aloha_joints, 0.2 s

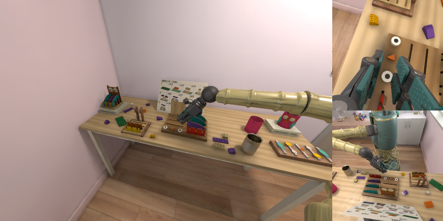R joints 122 62 62 119 112 50 -16, 686 -189 145, 25 52 -82, 91 -42 1, 24. Torso joints 481. Base. Head -8 33. Camera 139 -13 571, 84 -11 -54, -14 -99 0
[2.126, 1.085, 1.084, 2.076, 1.954, 0.865, -0.286, 0.21, 0.481, 0.000, 0.000, 0.000, -0.137, 0.568]

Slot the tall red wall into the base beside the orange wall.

[2.146, 1.191, 1.072, 2.090, 1.972, 0.924, -0.367, 0.21, 0.481, 0.000, 0.000, 0.000, -0.136, 0.569]
